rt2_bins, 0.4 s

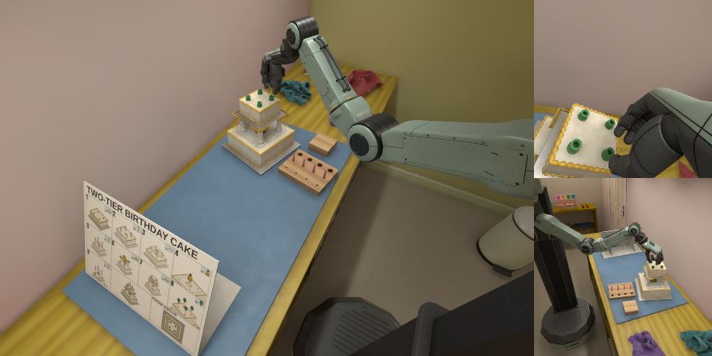R 462 702 305, 3 6 -100, 58 81 7, 27, tips 19 33 148, 31 79 150, 8 79 150, -14 48 80. Base. Camera -300 294 790, 57 32 -75, 49 -87 -1

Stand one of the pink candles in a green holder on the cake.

0 128 128 139 128 128 128 195 128 128 128 128 128 128 128 128 128 128 128 128 128 128 128
